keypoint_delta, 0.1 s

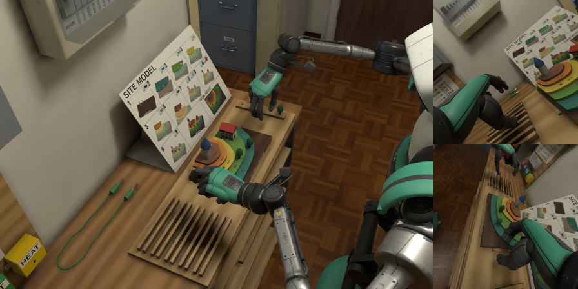R 118 860 1016, 0 100 -1, -76 0 -65, 37, tips 15 21 125, 24 73 126, 6 72 125, -10 40 66, -21 39 59. L -54 845 695, -49 81 32, 66 59 -46, 66, tips 15 -7 124, 24 -87 126, 6 -87 125, -10 -41 66, -22 -39 60. Base. Camera 973, -3 70 71, 100 4 0

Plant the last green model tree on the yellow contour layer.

R529505545506501501495501500t500500500i500499500m500500500r500500500l501500499 L500500500497497502503502498t500499500i500500500m500500500r500500499l500500500 B500500500
